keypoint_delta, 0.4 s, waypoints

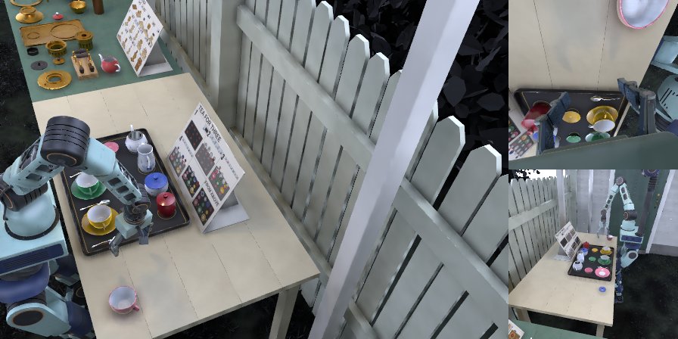R -293 1334 970, -18 97 17, -70 0 -72, 107. Base. Camera 1443, 6 70 71, 100 -9 0

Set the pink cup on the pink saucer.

R489505388557504452497504543 B500500500
